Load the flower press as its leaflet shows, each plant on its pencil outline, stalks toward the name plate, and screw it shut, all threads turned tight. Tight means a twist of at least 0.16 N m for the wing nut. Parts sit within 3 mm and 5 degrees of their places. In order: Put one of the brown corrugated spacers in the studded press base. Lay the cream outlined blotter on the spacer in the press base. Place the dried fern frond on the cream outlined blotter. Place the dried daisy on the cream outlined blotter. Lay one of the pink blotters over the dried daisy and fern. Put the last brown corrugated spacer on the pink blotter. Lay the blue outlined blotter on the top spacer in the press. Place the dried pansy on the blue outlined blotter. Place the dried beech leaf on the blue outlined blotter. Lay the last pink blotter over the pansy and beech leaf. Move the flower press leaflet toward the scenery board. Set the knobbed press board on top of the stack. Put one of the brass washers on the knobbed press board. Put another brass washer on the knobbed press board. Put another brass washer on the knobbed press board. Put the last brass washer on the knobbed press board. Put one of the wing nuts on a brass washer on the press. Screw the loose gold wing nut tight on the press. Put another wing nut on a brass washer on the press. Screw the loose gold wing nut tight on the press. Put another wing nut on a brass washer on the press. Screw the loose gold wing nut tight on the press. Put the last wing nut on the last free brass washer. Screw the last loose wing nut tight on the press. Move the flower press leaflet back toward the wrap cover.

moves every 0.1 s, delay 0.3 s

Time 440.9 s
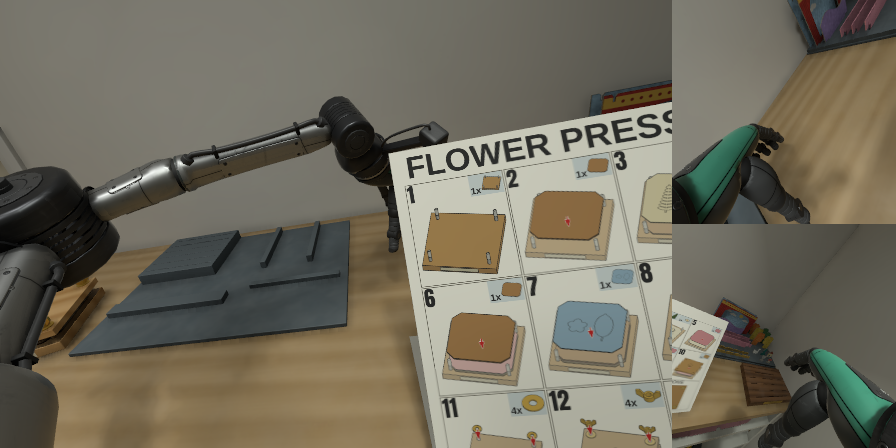C525 R609501233526591533556458571096t515488623i521606624m504606625r487607622l472604602e595533146 L514565366500600500445500416096t516511623i521394624m504397626r486400623l471403606e420520315 E539511

L510476486492496496500t500485501i500512501m500512500r500511500l500511504
L515465480488493494500t500488500i500512500m500512500r500512500l500511502
L519459475485491493500t500488500i500512500m500512500r500513500l500512501
L521456473483491493500t500486500i500511500m500512500r500512500l500511500e517482498
L521457472483491493500t500487500i500511500m500512500r500512500l500504500e517482497
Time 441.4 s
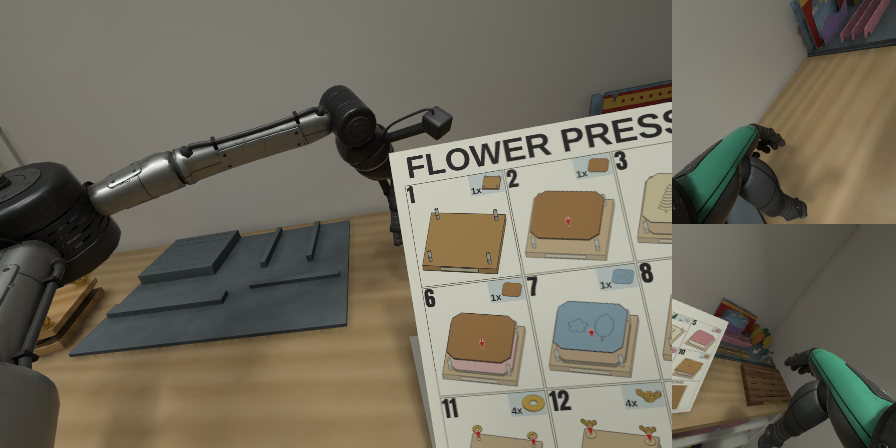C525 R609501233526591533556458571096t515488623i521606624m504606625r487607622l472604602e595533146 L516559362504600493449496414078t515498624i521407625m504404625r488404622l473410609e423518315 E539511

L520459472483491492500t500496500i500506500m500512500r500511500l500503500e517483497
L520463472483491492500t500498500i500505500m500505500r500505500
L520464472483491492500t500498500i500504500m500505500r500504500
L520466472483491493500
L520468472483490493500t500496500i500503500
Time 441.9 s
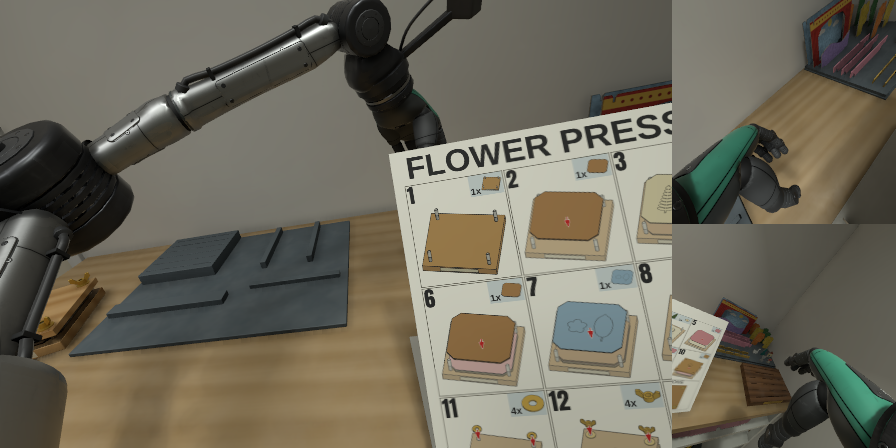C525 R609501233526591533556458571096t515488623i521606624m504606625r487607622l472604602e595533146 L527538348520592467461476411046t515484624i521422625m504423625r488423622l472422609e431510314 E539511

L521470471483490492500t501487498i500507499m500504499
L520472471483491492500t500499500i501500500m499500500e510491496
L520475471483491492500m500499500e508491496
L521481471485492493500t499506501
L521489472487493494500
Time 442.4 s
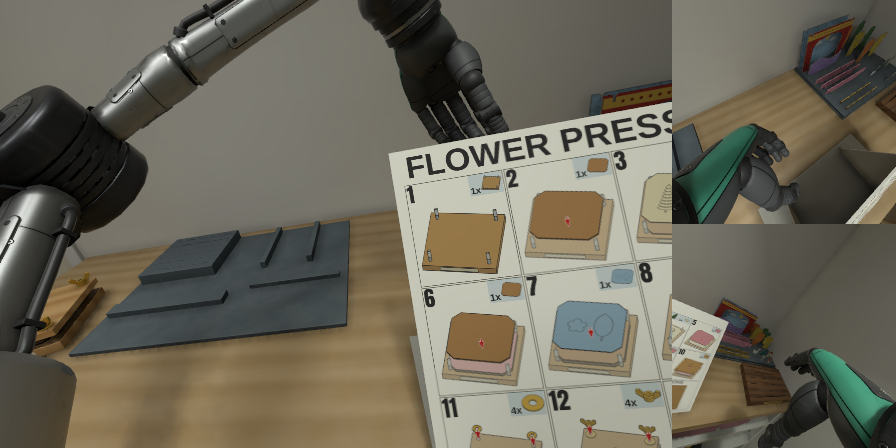C525 R609501233526591533556458571096t515488623i521606624m504606625r487607622l472604602e595533146 L538521333538576447471455415033t516476624i521429625m504427625r488425622l472423609e437505313 E539511

L518501476492496497500
L513509482
L507508491
L502503497500500499500
hold
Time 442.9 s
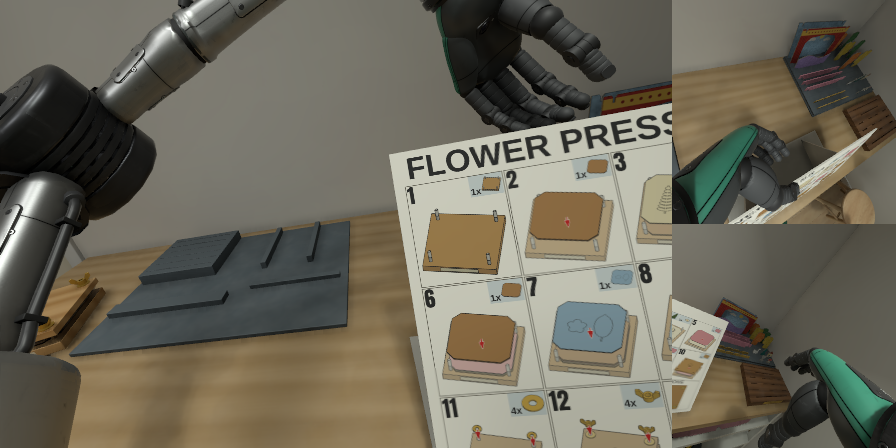C525 R610501233526591533556458571096t515488623i521606624m504606625r487607622l472604602e595533146 L549515319551560438476441423040t515480625i521426625m504426625r488425622l472423609e441504312 E539511

hold
hold
hold
hold
L500499499
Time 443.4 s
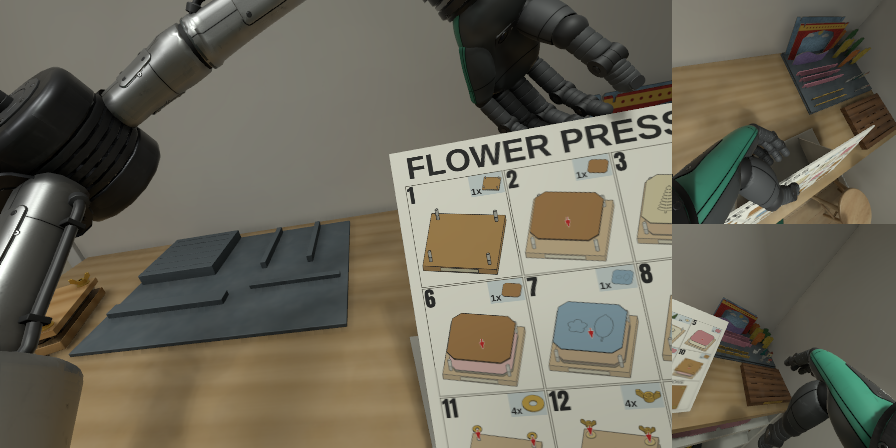C525 R610501233526591533556458571096t515488623i521606624m504606625r487607622l472604602e595533146 L550517318551559438475441423040t515480625i521426625m504425625r488425622l472423609e440504313 E539511

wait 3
L500500500 E497501
E479508
E450519
E422529
E410534
E422529
hold
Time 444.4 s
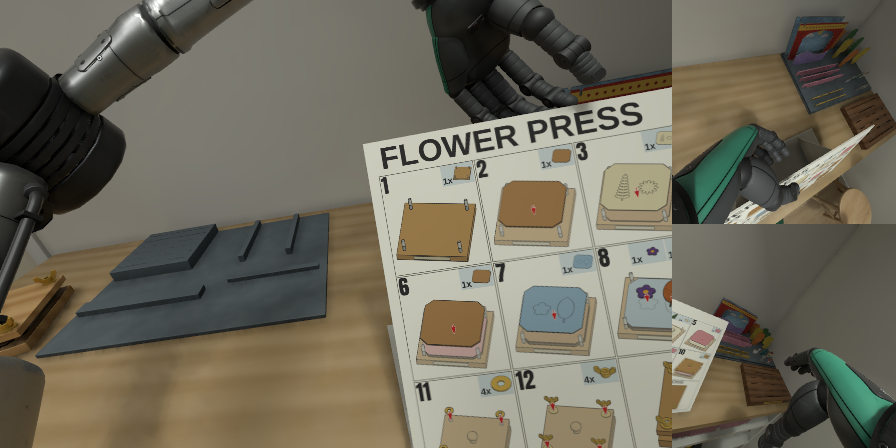C530 R608500249521591536545458579096t515488623i521606624m504606625r487607622l472604602e606531161 L537515325559559446487441420040t515480625i521426625m504425625r488425622l472423609e429503304 E531514

hold
hold
hold
hold
hold
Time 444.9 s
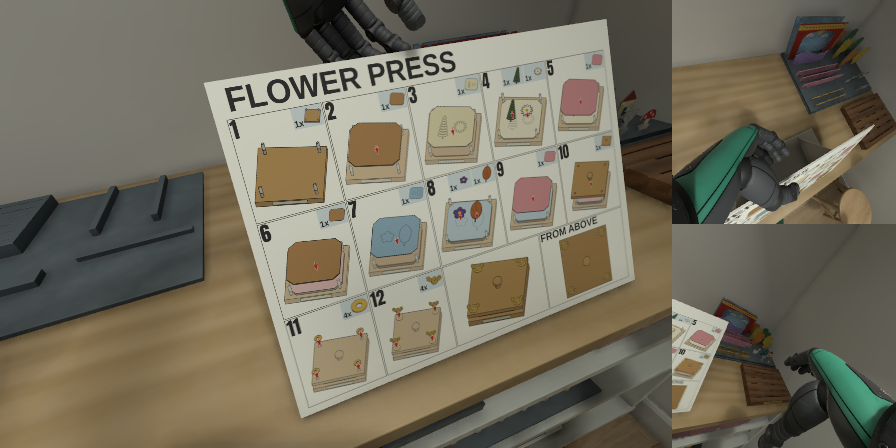C537 R598497278511591541524458588096t515488623i521606624m504606625r487607622l472604602e619528192 L510512332571559463507441420040t515480625i521426625m504425625r488425622l472423609e411500285 E515520

hold
L508507495t500495500i500505500m500504500r500504500l500504500
L516514491t500494500m500505500r500505500
L520517489i500505500r500505500l500504500e505498501
L518515491t500495500i500505500m500505500r500505500l500505500
L511509494m500505500r500505500l500505500
Lt500491498i499505499m500502500
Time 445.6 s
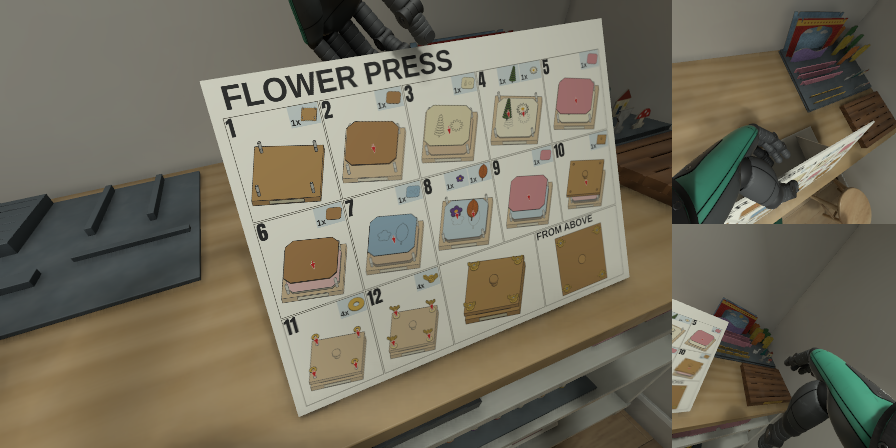C537 R598497278511591540523458588096t515488623i521606624m504606625r487607622l472604602e619528192 L514516330571559463508441420030t515475625i521431625m504430625r488429622l472427609e412500285 E515520

Lt500499500i500501500m500501500
Lm500501500
hold
Lt500497500i500505500m500505500r500505500l500505500
Lt500495500
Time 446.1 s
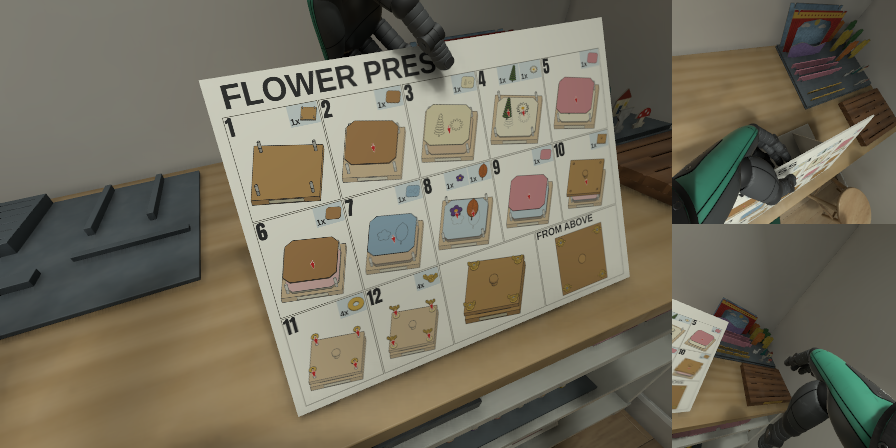C537 R598496278511591541523458588096t515488623i521606624m504606625r487607622l472604602e619528192 L517519328571559463508441420022t515471624i521435625m504434625r488434622l472432609e413499285 E515520

Li500506500m500505500r500505500l500505500
Lt500496500i500505500m500505500r500505500l500506500
Lt500496500i500505500m500505500r500505500l500506500
Lt500496500i500506500m500505500r500505500l500506500
Lt500496500i500506500m500505500r500505500l501506500
Lt500495500i500501500m500505500r500505500l501505500
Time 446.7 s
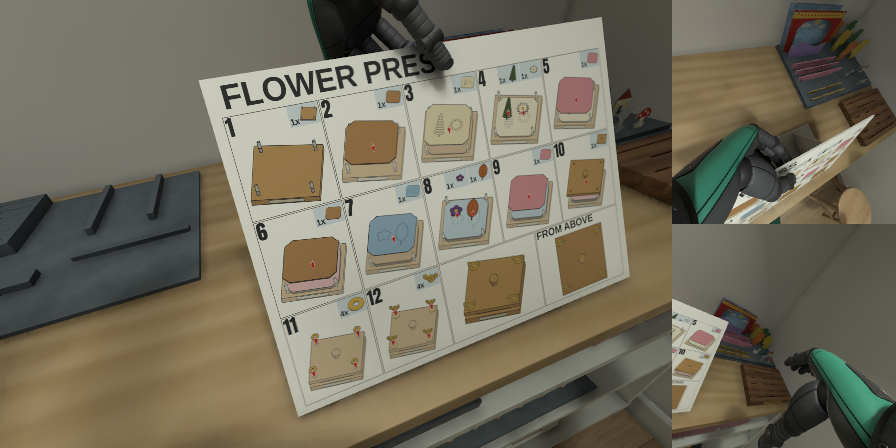C537 R598496278511591541523458588096t515488623i521606624m504606625r487607622l472604602e619528192 L517519328571559463508441420010t515466624i521442626m504441625r488441622l472439609e413499285 E515520

Lt500495500m500505500r500504500
Lt500494498i499506498m500501499r500506500l500505500
Lt501485493i499513495m500503497r500504500
Lt503476488i498518493m500506496r500504498
Lt503473487r501505498
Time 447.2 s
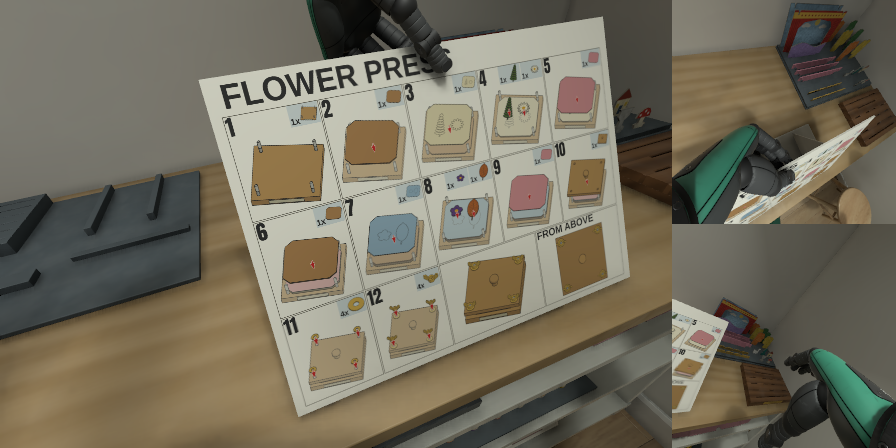C538 R598496278511591541523458588096t515488623i521606624m504606625r487607622l472604602e619528192 L517519328571559463508441420001t515461625i521444626m504447626r488448622l473447609e413499285 E515520

Li499517493
Lr501504498
hold
L500494500i496516493
L500485500
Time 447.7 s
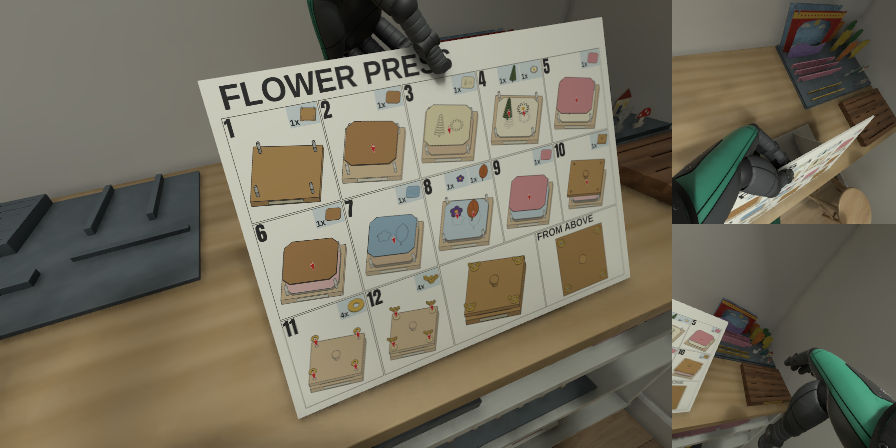C538 R598496278511591541523458588096t515488623i521606624m504606625r487607622l472604602e619528192 L517519328571560463508441420000t516460624i522447626m504448624r488451622l472450610e413499285 E515520

L500476499
L499471499
L500471499
L500473500
L500481500e508492497
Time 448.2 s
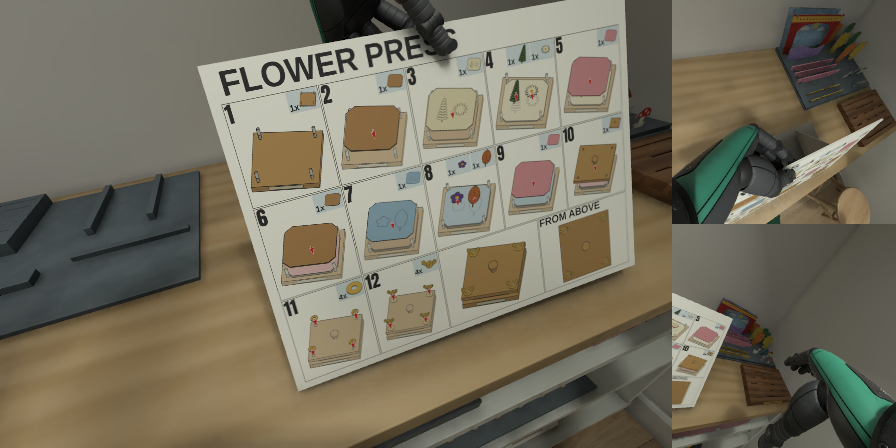C538 R598496278511591541523458588096t515488623i521606624m504606625r487607622l472604602e619528192 L517513328571560463508441419000t517461624i526449626m504448624r487449622l472450610e415497285 E515520

hold
L500497499
Lt500473487i493516492
hold
B499500501
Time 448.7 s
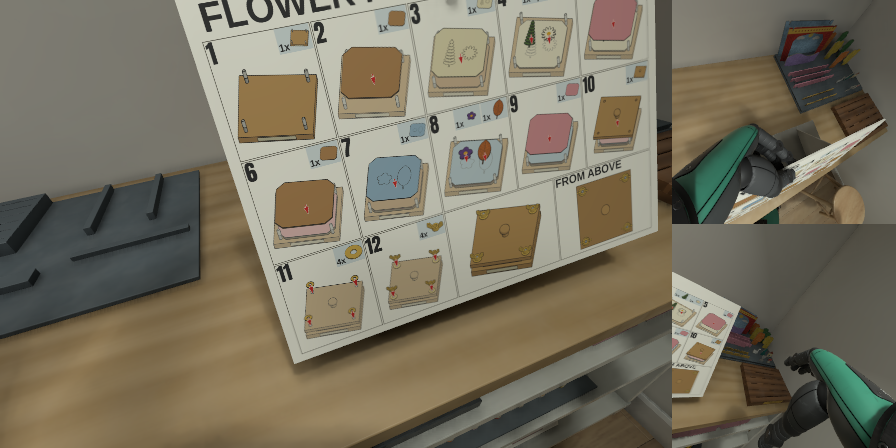C538 R597496278511591541523458588096t515488623i521606624m504606625r487607622l472604602e619528192 L517503328571560463508441420000t517461624i526449626m504448624r487449622l472450610e418494284 E515520

B495504509
Lt501472487m500504498r501506497 B487511524
B477520542
B468526556
B462531567
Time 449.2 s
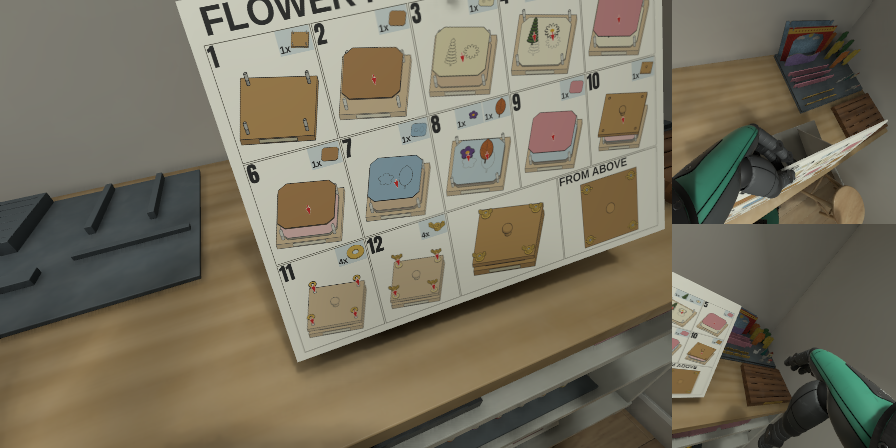C538 R598497278511591540524458588096t515488623i521606624m504606625r487607622l472604602e617528193 L517504328571560463508441420000t516462624i526450625m504448624r487449622l472450610e415494282 E515520

B458533572
B458533573
Li494517492 B462530567
B468525557
B476519542
